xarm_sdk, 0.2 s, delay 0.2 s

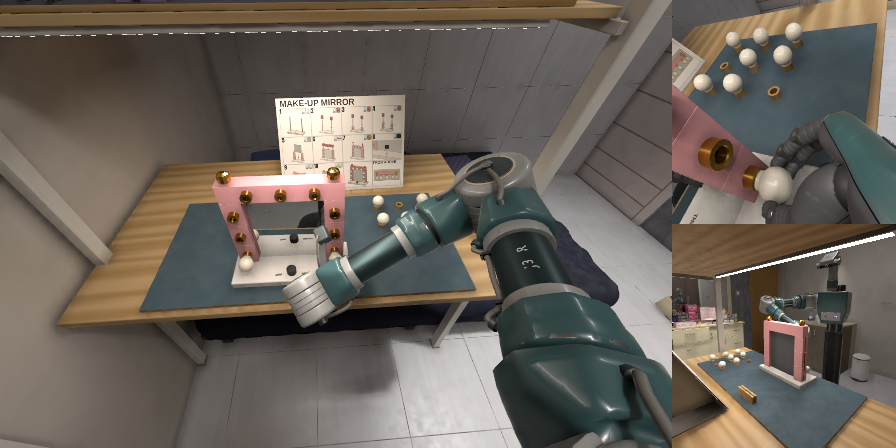R 513 -148 63, 80 5 -60, -12 -96 -25, 26, tips 14 22 124, 24 64 125, 6 62 124, -10 43 56, -22 42 51. Base. Head -17 45. Camera 129 -27 592, 68 -21 -70, -29 -96 0
arm.set_servo_cartesian([512.9, -147.8, 62.5, -157.7, -49.4, -24.5])
arm.set_gripper_position(232)
arm.move_thumb(14.1, 21.7, 124.1)
arm.move_index(23.7, 63.8, 125.1)
arm.move_middle(6.4, 62.0, 124.4)
arm.move_ring(-10.4, 43.1, 55.8)
arm.move_little(-22.0, 41.9, 51.1)
base.move(0.0, 0.0, 0.0)
head.move(-17.2, 44.7)

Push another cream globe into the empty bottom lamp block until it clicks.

arm.set_servo_cartesian([516.2, -149.2, 62.6, -157.7, -49.6, -24.6])
arm.set_gripper_position(95)
arm.move_thumb(16.1, 35.7, 121.1)
arm.move_index(23.0, 58.4, 123.7)
arm.move_middle(5.4, 58.0, 123.4)
arm.move_ring(-10.6, 42.7, 55.8)
arm.move_little(-21.4, 41.3, 51.4)
base.move(0.2, 0.0, 0.0)
